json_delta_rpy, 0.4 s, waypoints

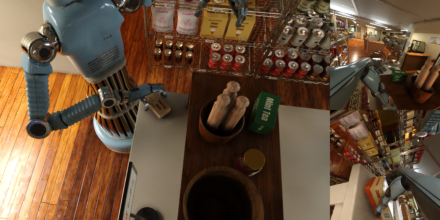R 318 71 46, 56 13 -82, -9 99 10, 87, tips 16 37 127, 25 140 128, 7 141 128, -11 141 122, -27 140 107. L 396 290 512, 43 -62 -65, -80 -59 3, 108, tips 16 -23 126, 25 -155 127, 6 -155 127, -11 -156 122, -28 -156 103. Camera 775 -219 1157, -32 25 -91, 61 79 0

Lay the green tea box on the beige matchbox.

{"right": {"position": {"x": -9.4, "y": -3.8, "z": 33.8}, "rotation": {"roll": 0.2, "pitch": 0.2, "yaw": 0.1}, "thumb": {"thumb_x": 0.0, "thumb_y": 0.0, "thumb_z": -0.5}, "index": {"index_x": 0.0, "index_y": 0.0, "index_z": -0.8}, "middle": {"middle_x": 0.0, "middle_y": -0.5, "middle_z": -0.7}, "ring": {"ring_x": 0.1, "ring_y": 0.8, "ring_z": -0.2}, "little": {"little_x": -0.6, "little_y": 3.8, "little_z": -0.5}}, "left": {"position": {"x": 42.2, "y": 0.3, "z": -7.5}, "rotation": {"roll": 4.6, "pitch": 0.1, "yaw": -0.9}, "grip": 0.97, "thumb": {"thumb_x": 0.1, "thumb_y": -6.3, "thumb_z": 0.1}, "index": {"index_x": -0.1, "index_y": 6.5, "index_z": 0.1}, "middle": {"middle_x": 0.0, "middle_y": 6.2, "middle_z": 0.0}, "ring": {"ring_x": 0.0, "ring_y": 6.4, "ring_z": 0.0}, "little": {"little_x": 0.1, "little_y": 4.1, "little_z": 2.9}}}
